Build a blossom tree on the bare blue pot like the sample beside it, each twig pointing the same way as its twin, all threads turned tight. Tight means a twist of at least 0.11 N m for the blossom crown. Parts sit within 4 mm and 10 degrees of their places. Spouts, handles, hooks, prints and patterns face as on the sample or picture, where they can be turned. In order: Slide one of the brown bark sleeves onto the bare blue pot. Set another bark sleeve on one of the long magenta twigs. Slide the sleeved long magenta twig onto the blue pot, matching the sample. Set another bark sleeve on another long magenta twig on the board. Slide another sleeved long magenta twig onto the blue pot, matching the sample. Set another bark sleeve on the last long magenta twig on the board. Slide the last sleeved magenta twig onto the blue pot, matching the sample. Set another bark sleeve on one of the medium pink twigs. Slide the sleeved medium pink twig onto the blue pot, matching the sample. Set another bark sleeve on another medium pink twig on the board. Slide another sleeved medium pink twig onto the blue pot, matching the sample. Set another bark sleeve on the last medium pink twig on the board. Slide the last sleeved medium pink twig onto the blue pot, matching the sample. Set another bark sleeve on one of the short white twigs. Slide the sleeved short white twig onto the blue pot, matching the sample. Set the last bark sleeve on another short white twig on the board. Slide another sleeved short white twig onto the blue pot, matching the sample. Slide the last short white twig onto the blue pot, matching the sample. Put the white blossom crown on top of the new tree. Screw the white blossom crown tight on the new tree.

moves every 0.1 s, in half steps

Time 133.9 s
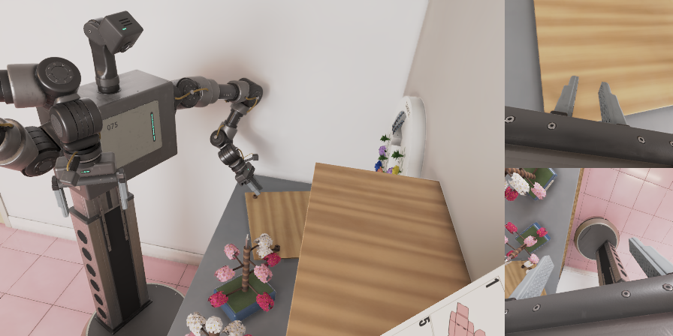C534 R418642418500600500404500472110e357568399 L517758600565575486478500402030e500660640

L484512543500480498500e483520506
L494506518
L499504502500496500500
hold
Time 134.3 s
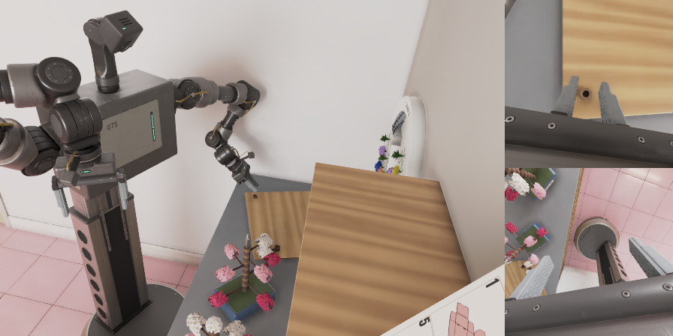C534 R418642418500600500404500472110e358568398 L515760606566574492488500401030e497662641

hold
hold
L500508498
L500520498
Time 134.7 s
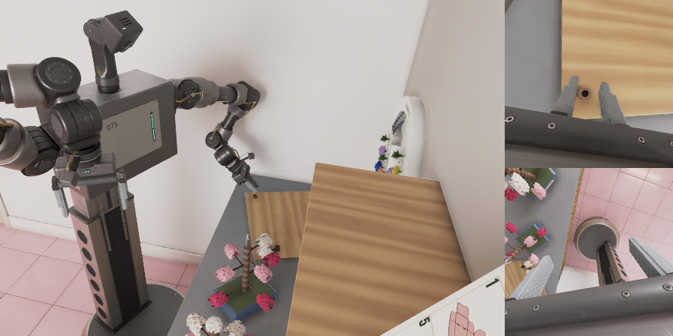C534 R418642418500600500404500472110e358568398 L515761606566574492488500401030e497663641

L499534496
L500542498
L498538499
L498526500
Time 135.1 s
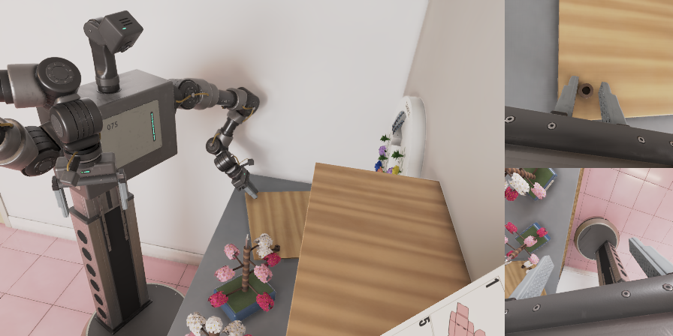C534 R418642418500600500404500472110e358568398 L515768605566574492488500401030e497669639

L500514500
hold
hold
hold
L500500500500500500487
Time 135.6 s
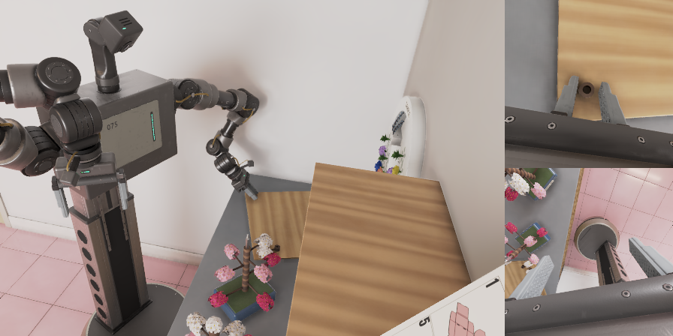C534 R418642418500600500404500472110e358568398 L515770605566574492488500401030e497670638

hold
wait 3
L500500500500500500497
hold
hold
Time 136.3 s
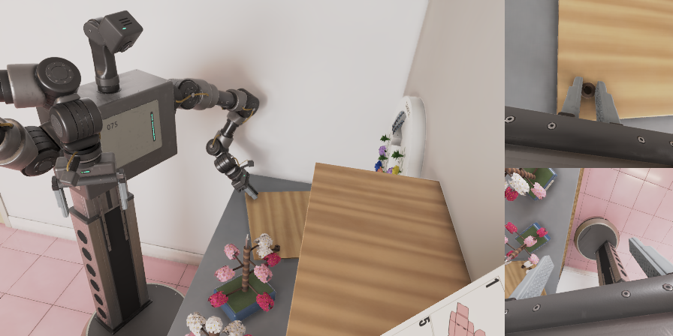C534 R418642418500600500404500472110e358568398 L515770605566574492488500401019e497670638

L498486500
L500470498
L503452495
L511446485500502500500
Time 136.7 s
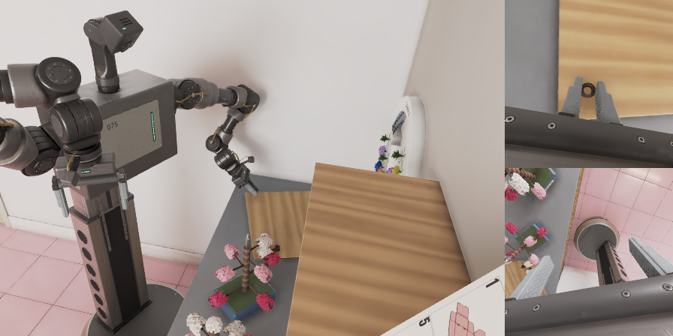C534 R418642418500600500404500472110e358568398 L515763605566574492488500401019e497666640

L524462463500504500500
L541482440500504500500
L558496419500506500500
L573500405500506500500
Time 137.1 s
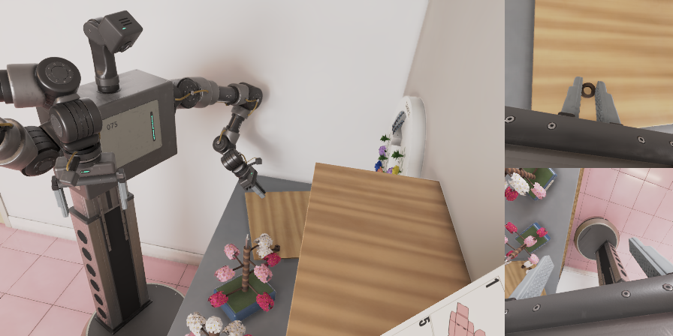C534 R418642418500600500404500472110e358568398 L524759592566574490484500401019e500663639

L583500403500506500500
L588500406500506500500e537496466
L591500411500506500500e540492463
L596500414498506500500
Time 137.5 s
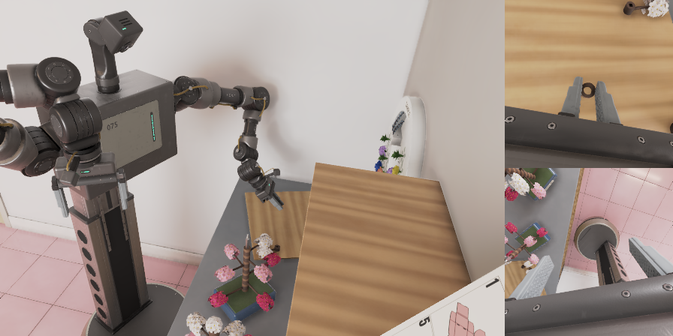C534 R418642418500600500404500472110e358568398 L543759572566574487480500402019e507663632

L600500421500506502500
L605500426500506502500
L607500434500506502500
L609500440
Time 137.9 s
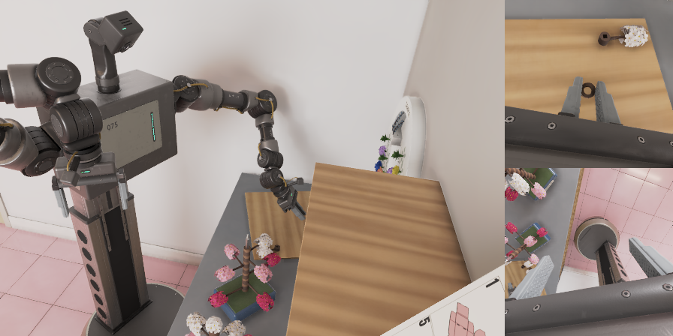C534 R418642418500600500404500472110e358568398 L565759558565574484477500403019e515664622

L602500448500504500500
L592500456
L567502471e520506458
L543500483500502500500
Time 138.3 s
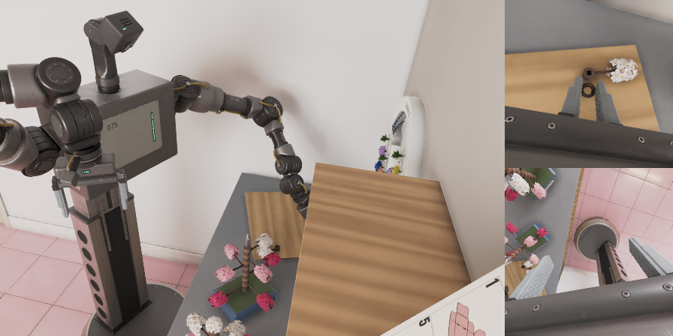C534 R419642418500600500404500472110e358568398 L582760550565574483475500403019e520667611

hold
L504498499
hold
hold
L500500500
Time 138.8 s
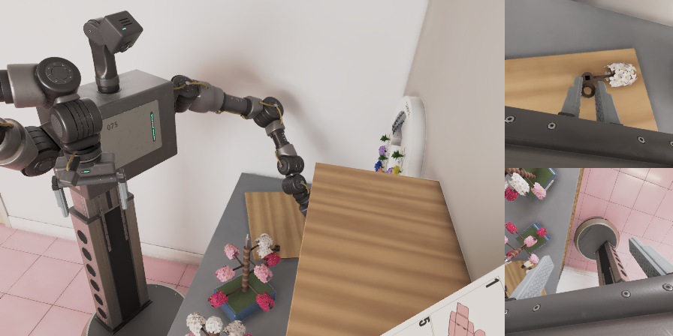C534 R418642418500600500404500472110e358568398 L584759549565574483475500403019e521667610

L504502499
L512504497
L523512494
L533520490
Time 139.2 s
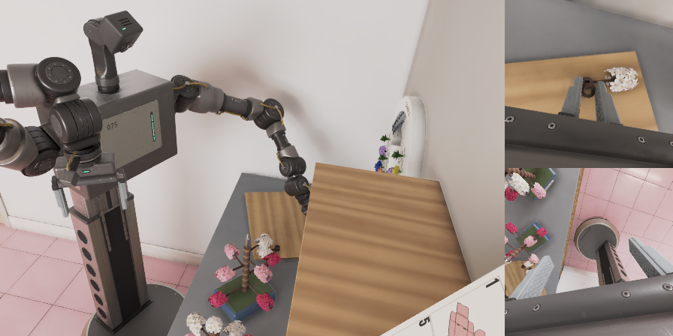C534 R418642418500600500404500472110e358568398 L587761549565574483475500403019e521668608

L531524492
L517522496
L506516500
L500508500
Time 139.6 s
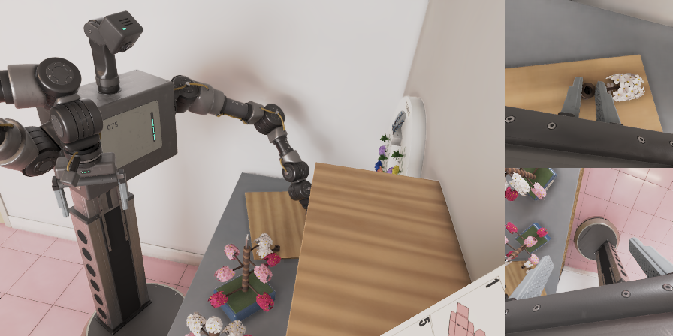C534 R419642418500600500404500472110e358568398 L591765548565574483475500403019e522671604

L498502500500500500507
hold
L500500500
hold
L500500500500494500500
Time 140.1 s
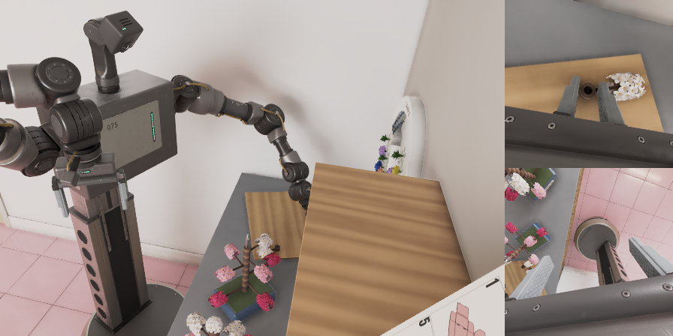C534 R418642418500600500404500472110e358568398 L591766548565574483475500403026e522672603

L500500500500484500500
L498504500500470500500
L499506502500456500500
L499506502500454500500
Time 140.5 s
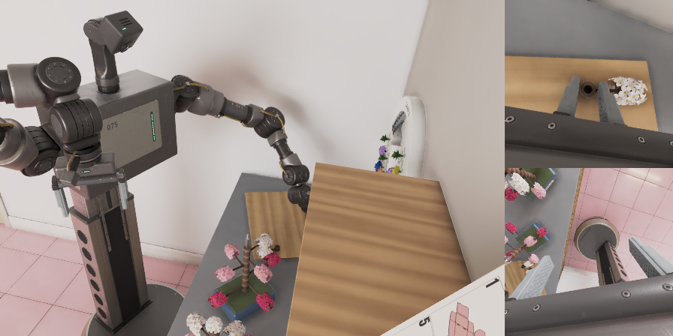C534 R418642418500600500404500472110e358568398 L590766548567574495494499400026e522674599

L500506502502462500500
L499506502502476500500
L499504502500488500500
L498502500500496500492
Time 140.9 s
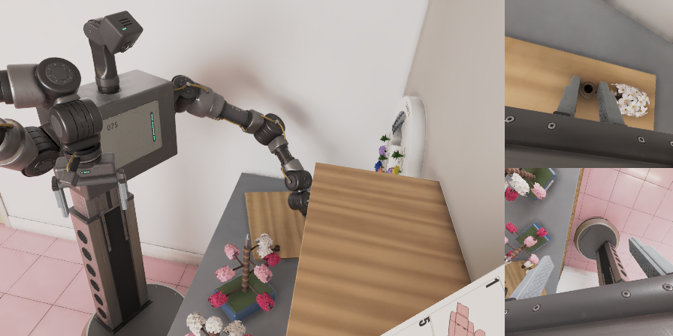C534 R418642417500600500404500472110e358568398 L590767548567574508513500401026e522678594

hold
R500500500
L500500500500500502496
hold
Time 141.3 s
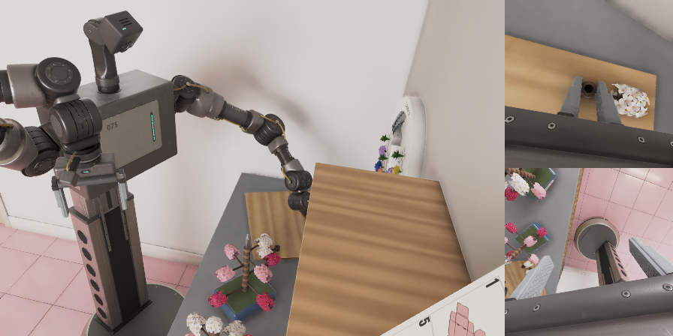C534 R418642418500600500404500472110e358568398 L590767548566574509514500401021e522678593

hold
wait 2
L500486502
L500470500
L494444491500508500500
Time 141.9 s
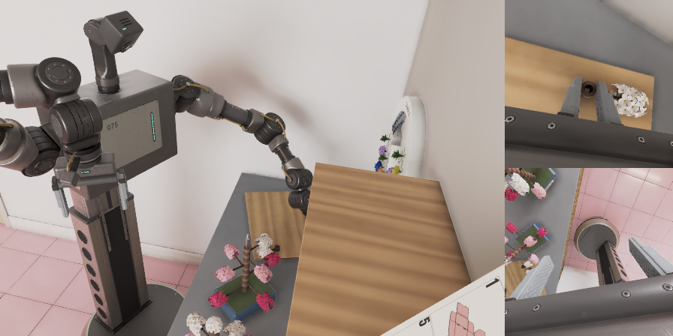C534 R418642418500600500404500472110e358568398 L590764549566574509513500401021e522677595

L482428478500518500500
L468426463500532500500
L453438446500546500500
L445448435500554500500
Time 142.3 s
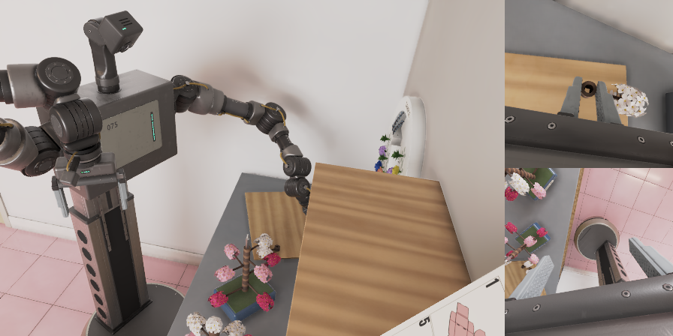C534 R418642418500600500404500472110e358568398 L584751541567574495492500400021e523669603

L440450433500558500500
L439450431498558500500e501462529
L437448429498560500500
L436450432500560500500
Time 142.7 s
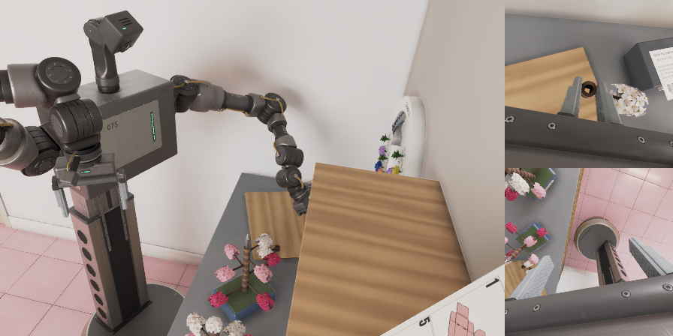C534 R418642418500600500404500472110e358568398 L572740527559574469454500411021e523662609

L434450432500560500500
L434450432498560500500
L434448434498560500500
L435450436500558502500
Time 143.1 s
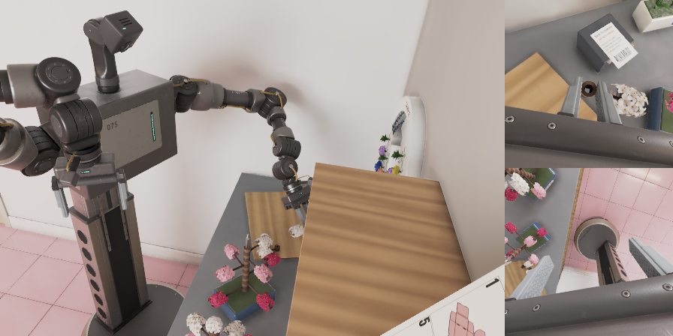C534 R418642418500600500404500472110e358568398 L558730514542574447421500438021e524657611

L434448434500558502500
L432448434500560500500
L431448437500560500500
L431450439500558500500
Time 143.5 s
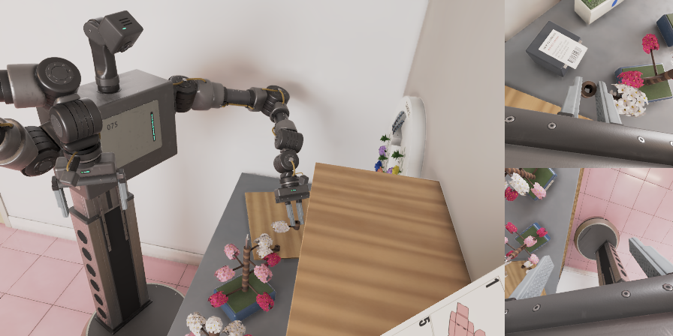C534 R418642418500600500404500472110e358568398 L544719500517574435403501476021e527653606

L432450441500558502500e523474453
L432450441500558502500e525472442
L432448443500558500500
L430448443500558500500
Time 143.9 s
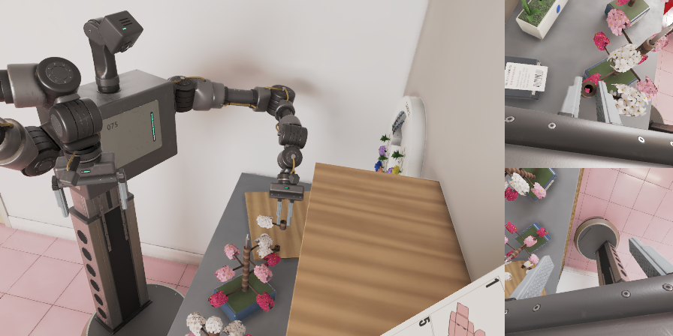C534 R418642418500600500404500472110e358568398 L530709488489574434401500516021e531648595

L430448443500558500500
L433450445500558500500
L435450446500558500500
L438454451500554502500
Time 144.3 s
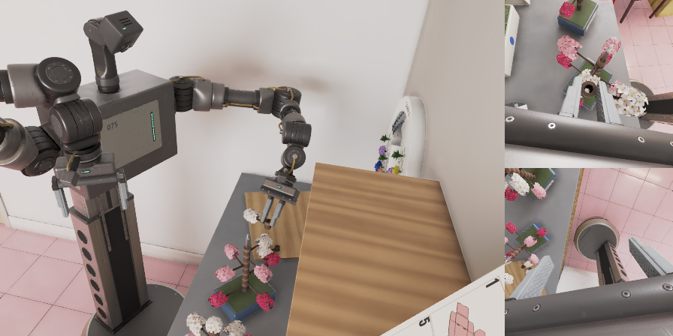C534 R418642418500600500404500472110e358568398 L516699477463574444417501555021e535643578

L446458458500548502500
L462470470500534500500
L475480482500522500500
L488492493
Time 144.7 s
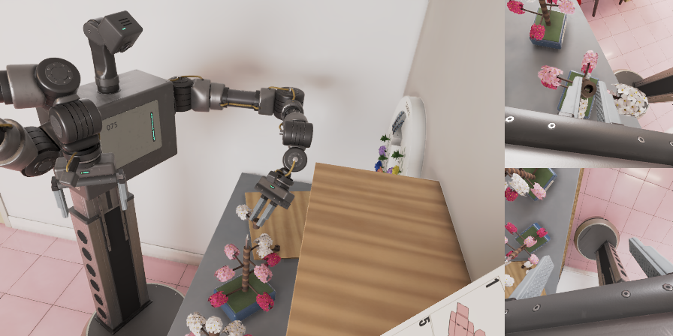C534 R418642417500600500404500472110e358568398 L508692470450574456434500575021e536637564

hold
L500500502500500500500
hold
hold
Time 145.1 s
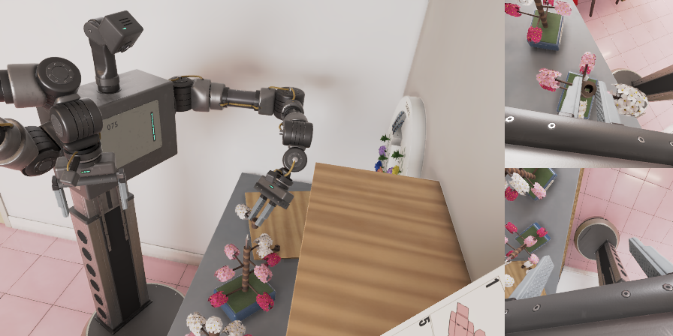C534 R418642418500600500404500472110e358568398 L507692470449574456435500576021e535637563

L486502485
L473504474
L473512474
L482518484
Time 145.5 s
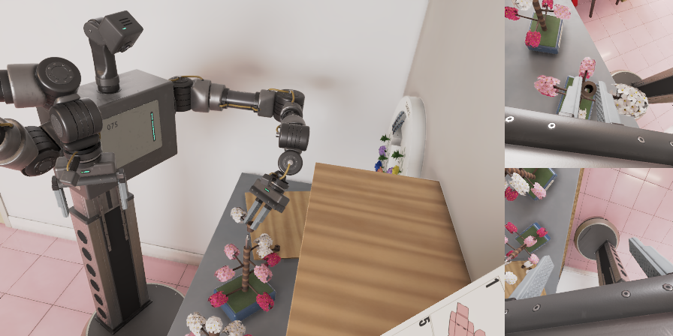C534 R418642418500600500404500472110e358568398 L503693466449574456435500576021e535638559

L492524492
L496528499
L500530502
L500528502
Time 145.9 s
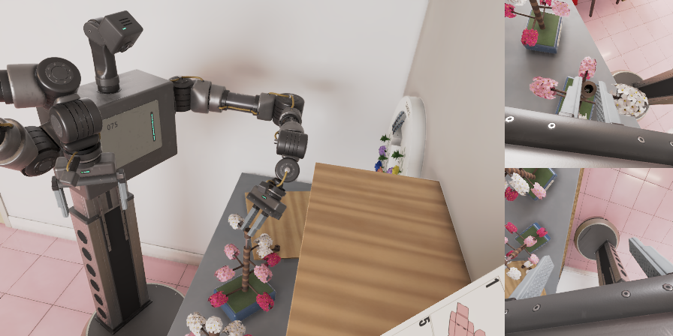C534 R418642418500600500404500472110e358568398 L502698465449574456435500576021e535641558

L500530500
L500530498
L500518500
hold
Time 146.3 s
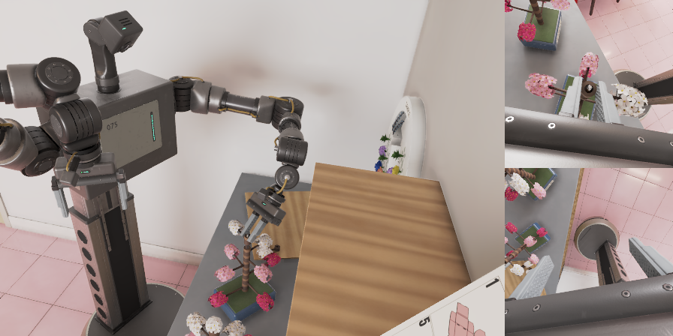C534 R418642418500600500404500472110e358568398 L502704465449574456435500576021e535644558

hold
L500510500
L500518500
L500524500
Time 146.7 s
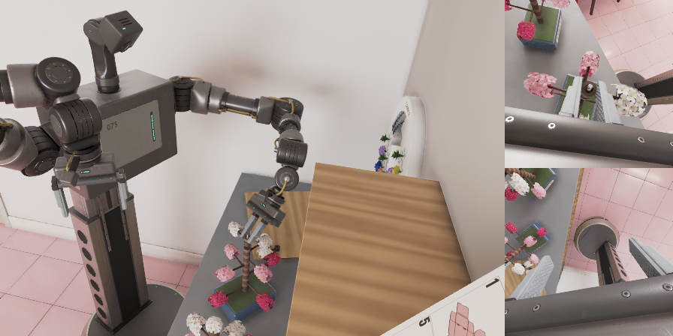C534 R418642418500600500404500472110e358568398 L502706465449574456435500576021e534645558

L500520500
L500514500
L500506500500500498510
L500502500500500498509
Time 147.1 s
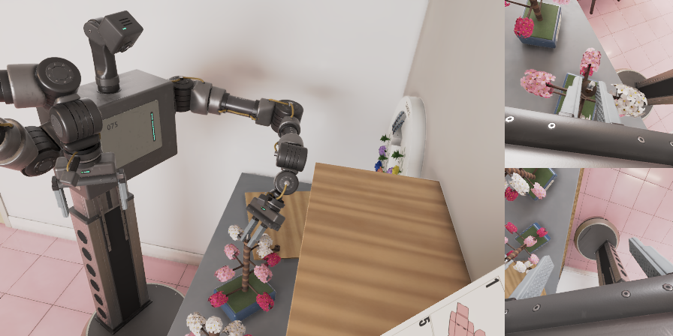C534 R418642418500600500404500472110e358568398 L502709465449574456435500576026e534647558

L500500500500500500500
hold
hold
hold
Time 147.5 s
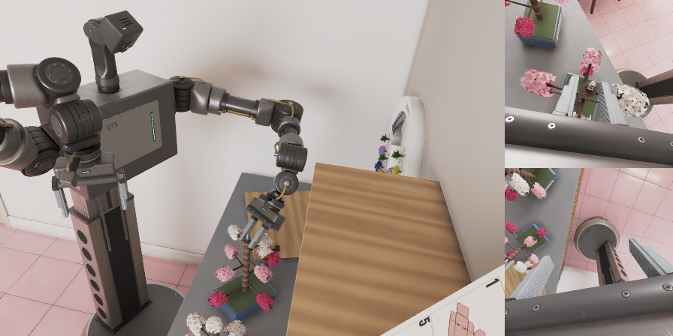C534 R418642418500600500404500472110e358568398 L502709465449574456435500576030e534647558

L508490508
L521480519
L536470536
L545470555500498500500e506470556
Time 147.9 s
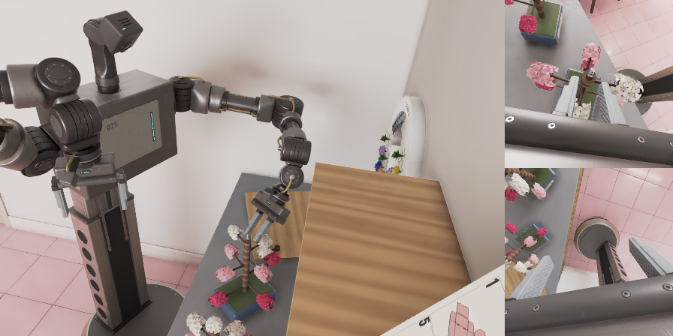C534 R418642417500600500404500472110e358568398 L507704470449574456435500576030e535644561

L549488574500494500500
L547514587500490500500
L546540600500488500500
L549556605500488500500
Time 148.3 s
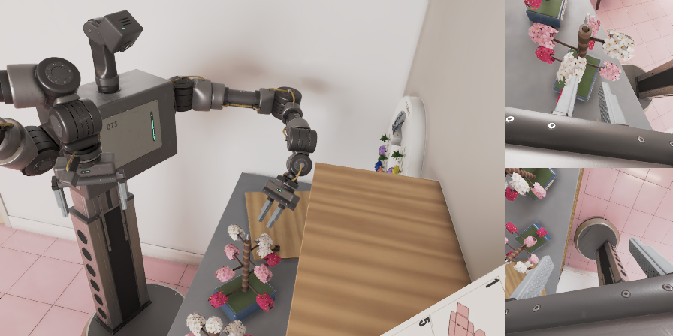C534 R418642418500600500404500472110e358568398 L517708489453574452429500571030e535643579

L549574605500488500500
L545586596500488500500
L538598585500490500500
L533606576500492500500
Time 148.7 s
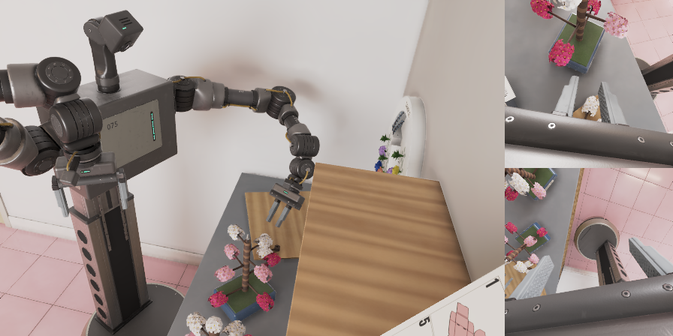C534 R418642418500600500404500472110e358568398 L526727508456574449424500565030e531650596

L531614566502492500500
L528620561502492500500
L523616550500494500500
L519606543500496500500
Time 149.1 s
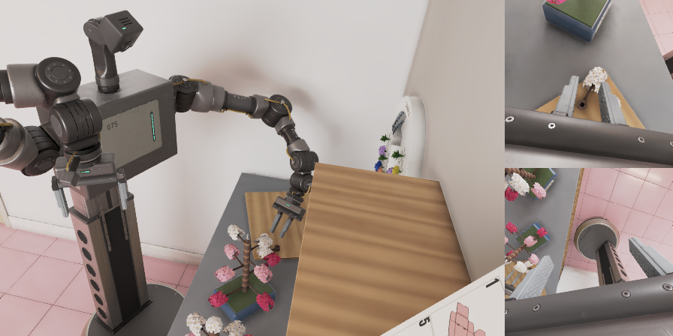C534 R418642418500600500404500472110e358568398 L531750520458574447421500562030e528660598

L515576527500496498500
R500500500 L506548517
L502522508
hold
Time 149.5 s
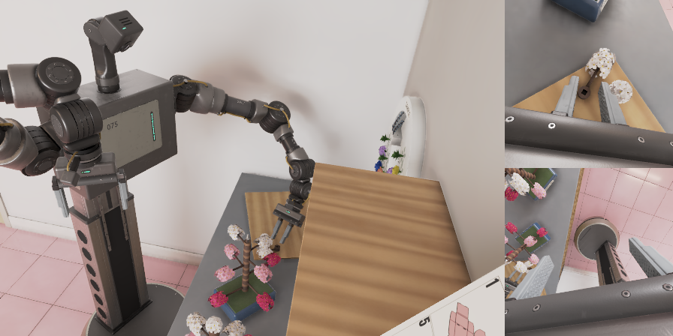C534 R418642418500600500404500472110e358568398 L533760523460574446420500561030e527666597

hold
hold
L501508498
L501520498
L500534500
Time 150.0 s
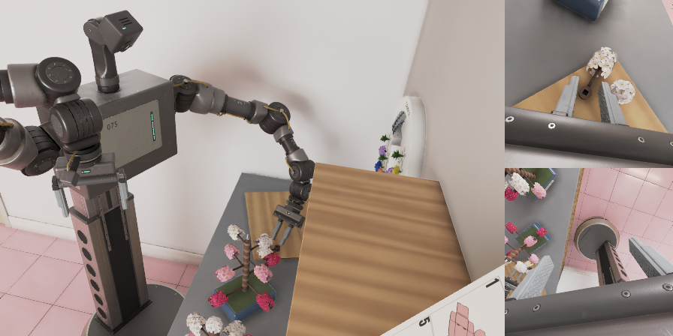C534 R418642418500600500404500472110e358568398 L533761523460574446420500561030e526667595

L500544502
L500538500
L500526498
L500514500
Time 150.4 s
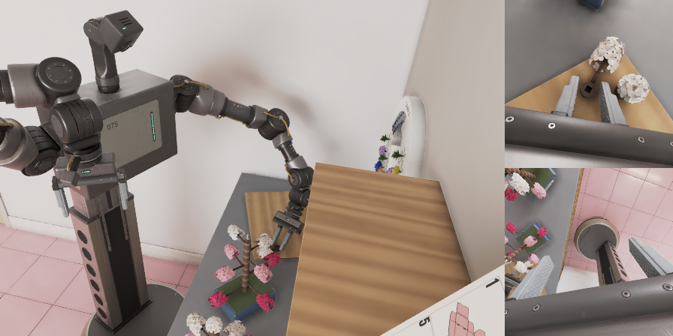C534 R419642418500600500404500472110e358568398 L533769523460574446420500561030e526671592

hold
hold
L500500502500500500497
hold
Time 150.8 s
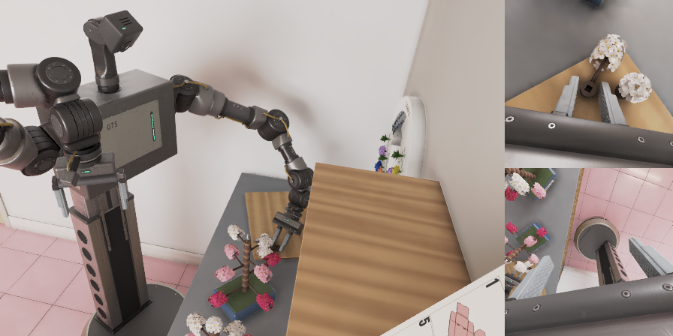C534 R418642418500600500404500472110e358568398 L533769523460574446420500561030e526672591

L500500500
hold
L500498500500500500497
hold
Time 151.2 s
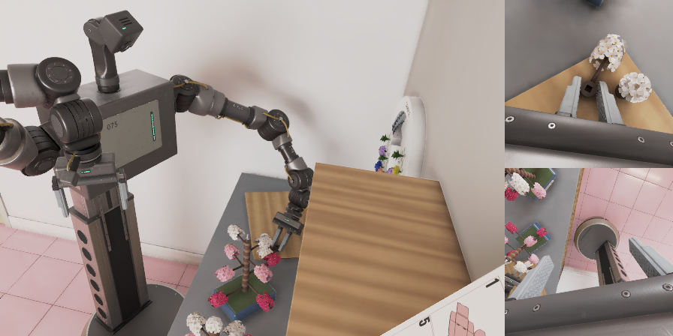C534 R418642418500600500404500472110e358568398 L533769523460574446420500561024e526672591

L500500500500500500497
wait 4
L500500500
hold
hold
L500486500
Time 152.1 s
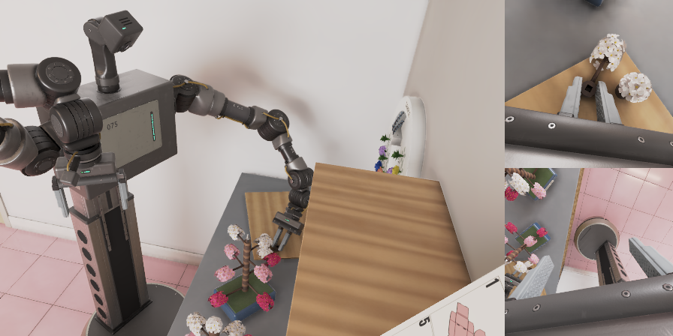C534 R418642418500600500404500472110e358568398 L533769523459574446420500561021e526672591

L500468500
L500436500500500500497
R498500500 L498408499500500500496
L499386494500500500509
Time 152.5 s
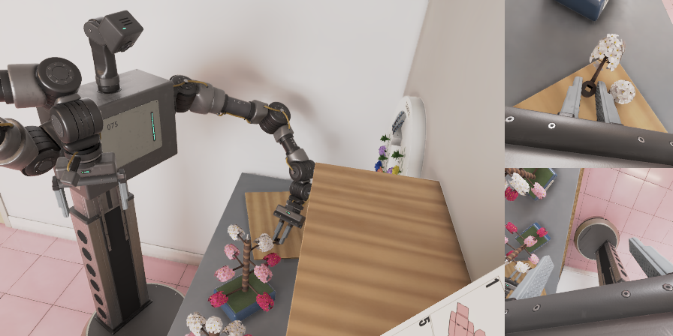C534 R419642418500600500404500472110e358568398 L533758523460574447420500560020e527665597

L496374491500500502497
L489370482500500502496
L484372471500500500509e504438526
L477382456500500500500e510448506
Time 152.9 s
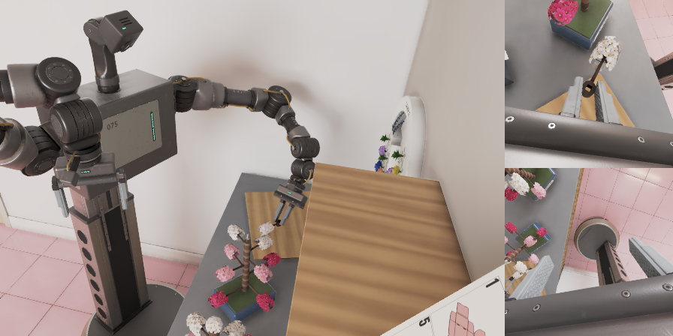C534 R418642418500600500404500472110e358568398 L531732519460575447420500560018e528652605

L469388442500498502497e509458494
L464394429e513468476
L460402423500498502500e517470463
L456410414498498500496
